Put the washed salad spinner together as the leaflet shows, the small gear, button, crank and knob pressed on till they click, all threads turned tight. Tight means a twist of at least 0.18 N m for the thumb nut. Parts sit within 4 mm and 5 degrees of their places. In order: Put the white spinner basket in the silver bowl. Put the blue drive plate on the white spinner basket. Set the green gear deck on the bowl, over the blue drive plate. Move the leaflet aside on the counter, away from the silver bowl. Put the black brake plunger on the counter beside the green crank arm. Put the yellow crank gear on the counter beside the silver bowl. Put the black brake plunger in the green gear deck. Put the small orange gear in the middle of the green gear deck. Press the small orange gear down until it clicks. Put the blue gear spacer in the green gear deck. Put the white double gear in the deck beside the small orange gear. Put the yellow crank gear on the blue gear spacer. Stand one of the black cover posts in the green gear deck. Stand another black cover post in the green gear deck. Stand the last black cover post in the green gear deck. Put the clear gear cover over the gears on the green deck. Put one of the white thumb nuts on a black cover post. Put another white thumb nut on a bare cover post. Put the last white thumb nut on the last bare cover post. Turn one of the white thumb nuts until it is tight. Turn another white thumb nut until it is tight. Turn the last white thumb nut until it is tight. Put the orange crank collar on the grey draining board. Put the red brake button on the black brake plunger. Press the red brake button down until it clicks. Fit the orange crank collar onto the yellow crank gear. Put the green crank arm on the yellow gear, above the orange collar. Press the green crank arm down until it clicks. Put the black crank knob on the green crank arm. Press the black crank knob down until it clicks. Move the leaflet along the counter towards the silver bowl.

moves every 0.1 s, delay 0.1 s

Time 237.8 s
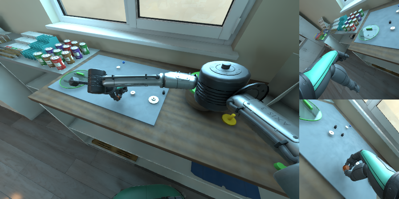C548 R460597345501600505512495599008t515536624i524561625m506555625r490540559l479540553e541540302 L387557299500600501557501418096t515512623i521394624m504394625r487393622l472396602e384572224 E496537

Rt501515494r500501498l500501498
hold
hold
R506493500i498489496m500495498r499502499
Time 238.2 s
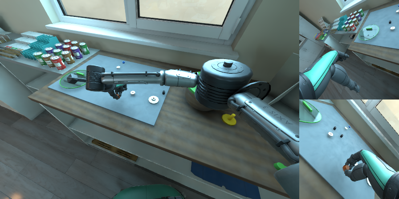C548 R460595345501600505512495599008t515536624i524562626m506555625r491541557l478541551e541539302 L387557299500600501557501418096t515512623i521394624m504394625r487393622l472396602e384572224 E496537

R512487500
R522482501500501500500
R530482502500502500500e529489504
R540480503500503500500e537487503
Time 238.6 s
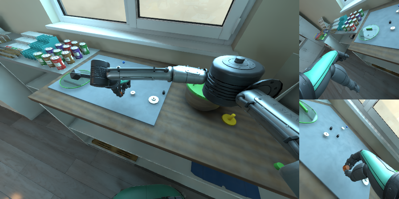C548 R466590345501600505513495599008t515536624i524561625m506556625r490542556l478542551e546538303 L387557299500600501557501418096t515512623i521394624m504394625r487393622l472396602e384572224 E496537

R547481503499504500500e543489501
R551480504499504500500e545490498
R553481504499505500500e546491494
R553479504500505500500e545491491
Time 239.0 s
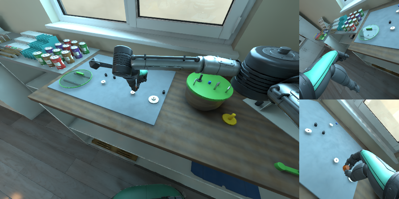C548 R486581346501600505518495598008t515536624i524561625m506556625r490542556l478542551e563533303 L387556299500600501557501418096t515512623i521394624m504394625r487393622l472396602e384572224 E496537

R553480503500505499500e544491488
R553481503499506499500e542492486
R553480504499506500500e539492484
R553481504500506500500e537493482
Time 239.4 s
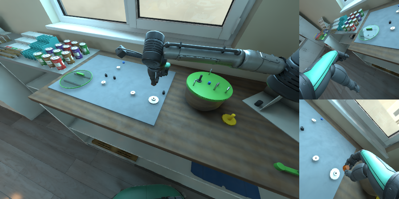C548 R508574348501600505526495596008t515536624i524561625m506556625r490542556l478542551e582529299 L387557299500600501557501418096t515512623i521394624m504394625r487393622l472396602e384572224 E496537

R553481504500506499500
R553480503500506499500
R553482503499506500500
R554483504499505500500
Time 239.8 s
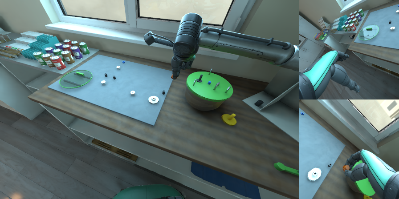C548 R530566350502600505534495594008t515536624i524561625m506556625r490542556l478542551e597527290 L387557299500600501557501418096t515512623i521394624m504394625r487393622l472396602e384572224 E496537

R554485504500505500500e529496473
R555489504500505499500e527496472
R554493503500505499500
R551499503500504499500
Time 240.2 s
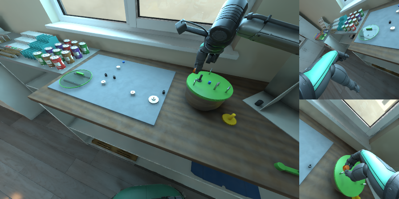C548 R552560352502600504540495591008t515536624i524561625m506556625r490542556l478542551e610526279 L387556299500600501557501418096t515512623i521394624m504394625r487393622l472396602e384572224 E496537

R546507503500504500500
R535516503500503500500t502515495i497488496
R523522502
R512521501
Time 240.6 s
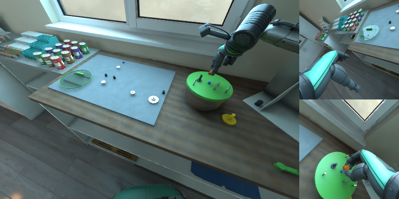C548 R569564353502600504545495589008t515536624i524561625m506556625r490542556l478542551e617528269 L387556299500600501557501418096t515512623i521394624m504394625r487393622l472396602e384572225 E496537

R505516500
R501509499
R500503499500501500500
hold
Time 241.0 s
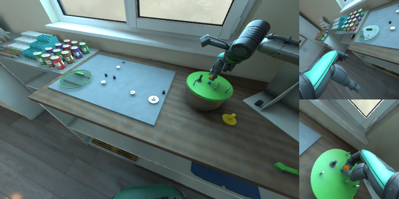C548 R572570353503600504545495589008t515535624i524561625m506555625r490542556l478542551e619530266 L387557299500600501557501418096t515512623i521394624m504394625r487393622l472396602e384572224 E496537

hold
R500503500
R500506500
R500507500
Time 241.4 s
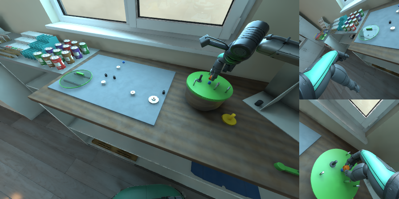C548 R572571353503600504546495589008t515535624i524561625m506555625r490542556l478542551e619530267 L387557299500600501557501418096t515512623i521394624m504394625r487393622l472396602e384572224 E496537

R500506500
R500505500500500501500
R501504500
R501503500
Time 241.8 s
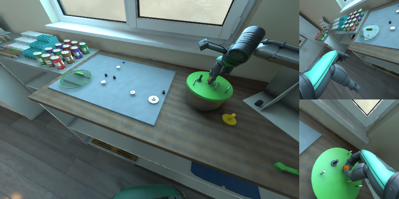C548 R572573353502600504546496589008t515535624i524561625m506555625r490542556l478542551e619531266 L387557299500600501557501418096t515512623i521394624m504394625r487393622l472396602e384572224 E496537

R501503500
R500503500
R500503499
hold
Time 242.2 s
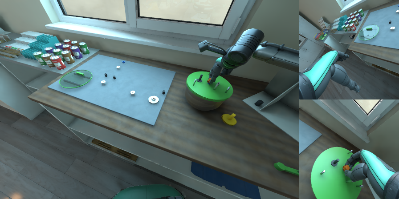C548 R572575354502600504546496589008t515535624i524561625m506555625r490542556l478542551e619531266 L387557299500600501557501418096t515512623i521394624m504394625r487393622l472396602e384572224 E496537

R500500500
hold
Rt502515495m500496498
R500500500
R500502500
R500504499t501511497i498491497m500497499
Rt500504499i499497499m500499500
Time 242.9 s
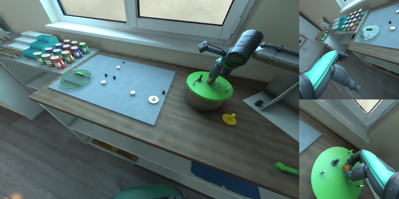C548 R572575354502600504546496589008t515535624i524561625m506555625r490542556l478542551e619531266 L387557299500600501557501418096t515512623i521394624m504394625r487393622l472396602e384572224 E496537

R500502500t500499500i500501500m500501500
Ri500502500m500501500
R500500500t500498500i500502500m500502500
Rt500498500i500502500m500503500
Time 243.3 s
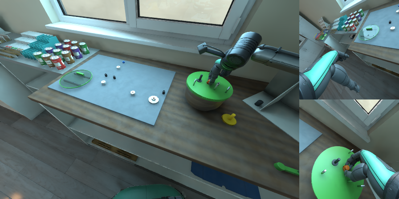C548 R572576354502600504546496589011t515533624i524563626m506556625r490542556l478542551e619532266 L387557299500600501557501418096t515512623i521394624m504394625r487393622l472396602e384572225 E496537

Rt500494500i500505500m500508500r500499501l500499501
Rt500493500i500506500m500511500r500497503l501498503
Ri500503500r500498506l501498505
Rl500499503
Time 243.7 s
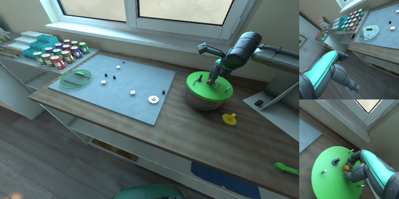C548 R572576353502600504546496589022t515528624i524568626m506563625r490541557l478541552e619532266 L387557299500600501557501418096t515512623i521394624m504394625r487393622l472396602e384572224 E496537

Rl500500502
Rr500500502l500500502
Rr500500502
Rr500500502
Rr500500502l500500502
Rr500500502
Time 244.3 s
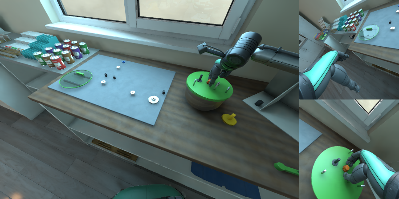C548 R572576353502600504546496589028t515525624i524568625m506568625r490540564l478539557e619532266 L387557299500600501557501418096t515512623i521394624m504394625r487393622l472396602e384572224 E496537

Rr500500502
R500499500l501500501
R500494500
R500488500
R498486501e499493502
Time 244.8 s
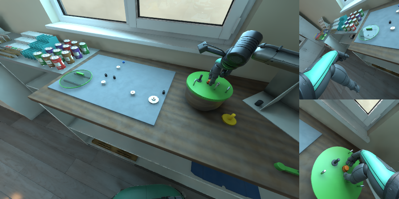C548 R572575353502600504546496589028t515525624i524568625m506568625r490540566l479539559e619532266 L387557299500600501557501418096t515512623i521394624m504394625r487393622l472396602e384572224 E496537

R497488501
R497492501500500499500
hold
hold
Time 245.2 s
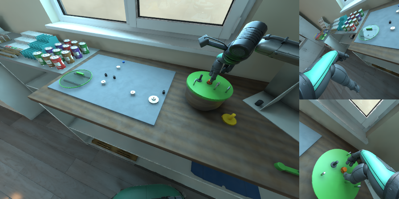C548 R571571354503600504546495589028t515525624i524568625m506568625r490540566l479539559e619529267 L387556299500600501557501418096t515512623i521394624m504394625r487393622l472396602e384572224 E496537

Rt500502500i500497500m500498500
R500500500t500505500i500495500m500495500
Ri500494500
Rt500504500i500494500m500495500
Rt500504500i500494500m500495500
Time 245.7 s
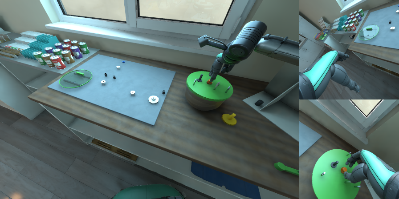C548 R571571354503600504546495589020t515529624i524564626m506565625r490540566l479539559e618529267 L387556299500600501557501418096t515512623i521394624m504394625r487393622l472396602e384572224 E496537

Ri500494500m500495500
Rt500504500i500494500m500495500
Rt500504500i500494500m500495500
Rt500504500i500494500m500495500
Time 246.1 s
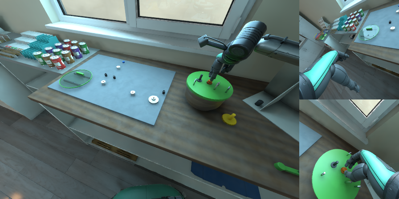C548 R571571354503600504546495589010t515533624i524557626m506559625r490540566l479539559e618529267 L387556299500600501557501418096t515512623i521394624m504394625r487393622l472396602e384572224 E496537

Rt500504500m500495500
Rt500504500i500497499m500495500
Rt500504500m500496500
R500500500t500504500
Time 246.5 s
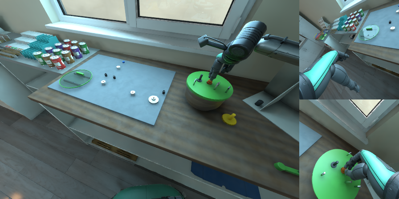C548 R571571354503600504546495589000t515538624i524551626m506553625r490540566l479539559e618529267 L387556299500600501557501418096t515512623i521394624m504394625r487393622l472396602e384572224 E496537

R500502500m500499500
R500505500t500504499i499497500m500498499
R500506500t501509496i498495498m500495497r500500497l500500498
R500505500t501514494i498492497m499493496
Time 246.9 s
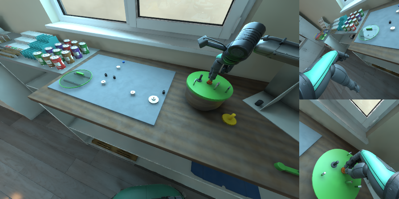C548 R571572354503600504546495589000t515541625i524551626m506551626r490540566l479539559e618530267 L387556299500600501557501418096t515512623i521394624m504394625r487393622l472396602e384572224 E496537

Rt500506498i499497498m500497499r500500497l501500497
Rt501503499i500500499m500499500r500500497l501501497
Rt501506499m500498500r500500497
Rt502512496i499497499m499496498
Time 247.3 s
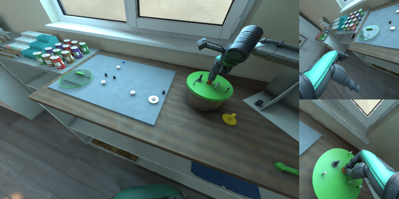C548 R571573354503600504546495589000t514540624i523547625m506549625r490540562l479539556e618530267 L387556299500600501557501418096t515512623i521394624m504394625r487393622l472396602e384572225 E496537

R501501500t502515495i499496498m499495497r500501497l500500498
R501502500t502512496i499497499m500496498
R500503499t502513495i499496498m500496497l500500498
Rt502511496i499497498m500496498r500501498l500501499
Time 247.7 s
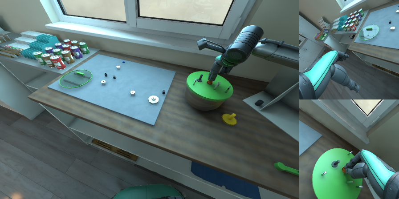C548 R571573354503600504546495589000t515542624i523548625m506548624r490541559l479540554e619530267 L387556299500600501557501418096t515512623i521394624m504394625r487393622l472396602e384572225 E496537

Rt502512496l500501499
R501503500t502513495i498493497m499493497l500501499
Rr500501499l500501499
hold
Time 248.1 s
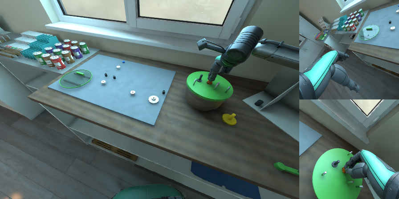C548 R571573354503600505546495589000t515542624i524550625m506549625r490542557l478541552e619530267 L387556299500600501557501418096t515512623i521394624m504394625r487393622l472396602e384572225 E496537

R500505500m500494497r499501499
R500506500l500500499
R500508500
R500509500r500501499
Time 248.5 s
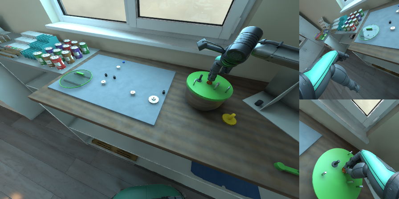C548 R571573354503600505546495589000t515542624i524549625m505548624r490542557l478542551e619530268 L387556299500600501557501418096t515512623i521394624m504394625r487393622l472396602e384572225 E496537

R501510500
R501511500
hold
hold
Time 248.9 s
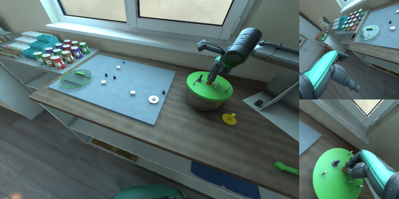C548 R571574354503600505546494589000t515542624i524548625m506547623r490543556l478542551e619530268 L387557299500600501557501418096t515512623i521394624m504394625r487393622l472396602e384572225 E496537

R501508501
R501506501
R501504501
R501502500
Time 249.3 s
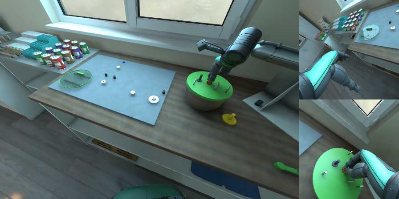C548 R571574354503600504546495589000t515542624i524549625m506547624r490543556l478542551e619530268 L387556299500600501557501418096t515512623i521394624m504394625r487393622l472396602e384572225 E496537

hold
R501502500
hold
hold
